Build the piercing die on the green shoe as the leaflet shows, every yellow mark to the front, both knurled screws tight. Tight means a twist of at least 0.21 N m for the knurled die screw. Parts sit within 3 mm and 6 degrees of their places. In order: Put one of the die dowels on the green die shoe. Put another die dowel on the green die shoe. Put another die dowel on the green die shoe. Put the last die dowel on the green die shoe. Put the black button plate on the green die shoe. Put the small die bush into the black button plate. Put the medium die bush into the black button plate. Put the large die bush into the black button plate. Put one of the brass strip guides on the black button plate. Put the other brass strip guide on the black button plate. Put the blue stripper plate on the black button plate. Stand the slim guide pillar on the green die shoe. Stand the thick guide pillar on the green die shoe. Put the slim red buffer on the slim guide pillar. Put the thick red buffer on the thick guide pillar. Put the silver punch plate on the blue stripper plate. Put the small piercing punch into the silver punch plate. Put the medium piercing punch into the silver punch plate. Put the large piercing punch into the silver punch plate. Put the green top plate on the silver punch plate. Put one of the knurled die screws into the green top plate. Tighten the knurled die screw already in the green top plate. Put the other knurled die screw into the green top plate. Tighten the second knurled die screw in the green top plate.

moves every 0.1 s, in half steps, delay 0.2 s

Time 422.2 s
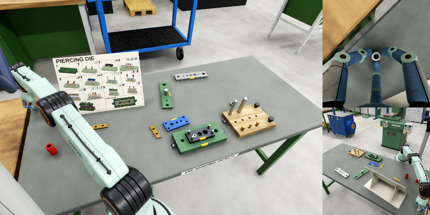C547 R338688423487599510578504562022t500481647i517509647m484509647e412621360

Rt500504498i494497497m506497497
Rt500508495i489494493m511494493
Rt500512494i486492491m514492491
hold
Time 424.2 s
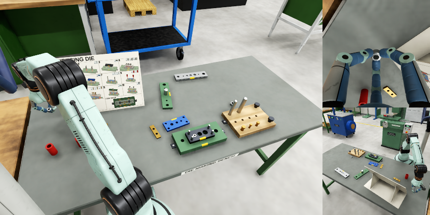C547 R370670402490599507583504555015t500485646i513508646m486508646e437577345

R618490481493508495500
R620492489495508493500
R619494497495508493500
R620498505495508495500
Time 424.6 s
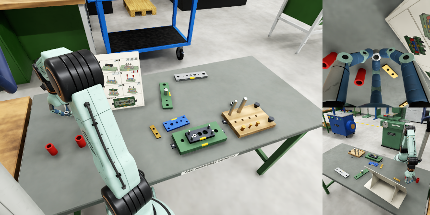C547 R395667395493600504586504550015t500485646i513508646m486508646e453566336

R622502513497506494500
R617504520497506492500
R611506524497508492500
R593516523497506494500
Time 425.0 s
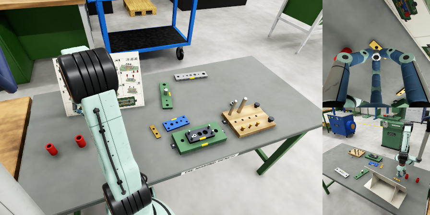C547 R421666395496600502589503545015t500485646i513508646m486508646e463561329

R570526521497504496500i489492494
R545536515
R522540509
R507526503
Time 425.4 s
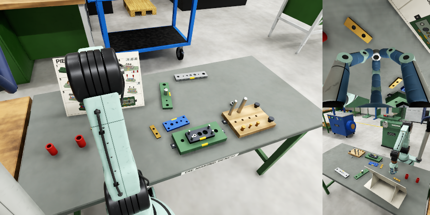C547 R441670399498600500591501541015t500485646i513508646m486508646e466561330

hold
hold
hold
B499499500
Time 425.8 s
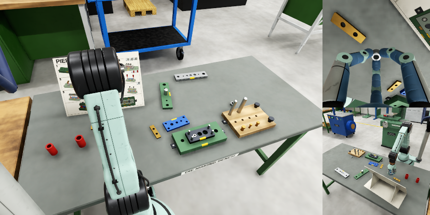C547 R444675400499600500591501541015t500484646i514507646m487508646e466562333

B498496500
B495490500
B492485500
B489480500
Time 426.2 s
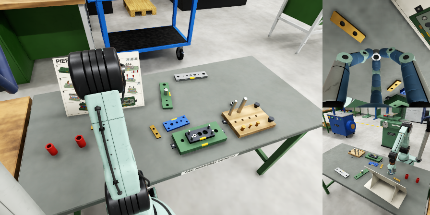C547 R445675400500600500591501541015t500484646i514507646m487508646e466562333

B487476500
B486473500
B484470500
B482467500
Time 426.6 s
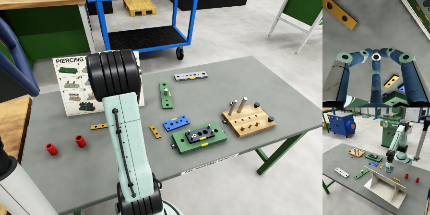C547 R456675398499600500591501541015t500484646i514507646m487508646e476562331

B481465500
B481464500
B480464500
B481464500
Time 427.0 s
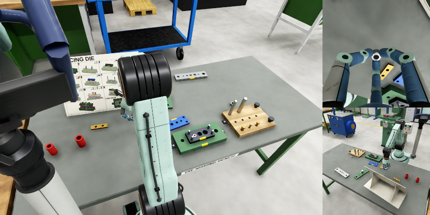C547 R472675396499600500591501541015t500484646i514507646m487508646e492562329

B481464500
B482466500
B483469500
B485472500
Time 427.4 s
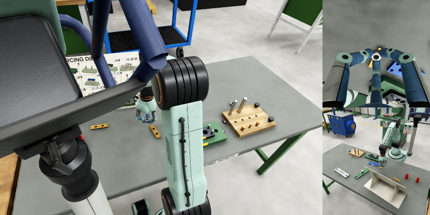C547 R490675393499600500591501541015t500484646i514507646m487508646e509562326

B487475500
B489479500
B491484500
B494489500
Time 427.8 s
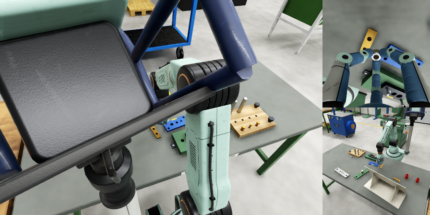C547 R504675391499600500591501541015t500484646i514507646m487508646e524562324

B496494500
R498500500500500498500
R498500500i488494494
hold
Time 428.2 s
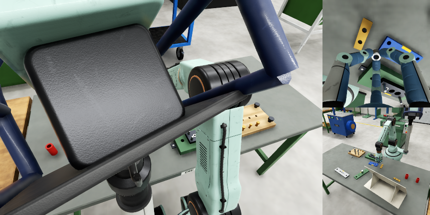C547 R508675390499600500591501541015t500484646i514507646m487508646e530562323

hold
R502500500
hold
hold
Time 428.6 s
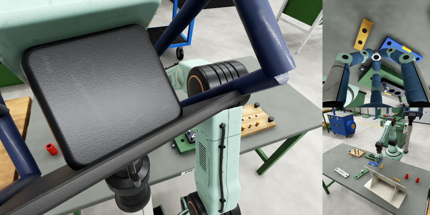C547 R508675390500600500591500541015t500485646i513508646m487508646e529562323

hold
R500490500e500492500
R500474500e502476498
R500460500e502462498
R500456500e502458498
R500458500e500460500
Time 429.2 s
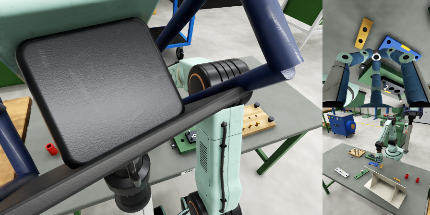C547 R508672390500600500591500541015t500485646i513508646m487508646e530560322

R500466500e499462504
R500484500e499478504
hold
hold
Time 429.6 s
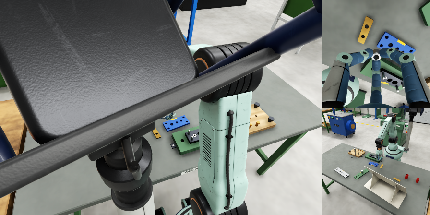C547 R508664390500600500591500541015t500485646i513508646m487508646e530551322

hold
hold
R504482499
R512466498
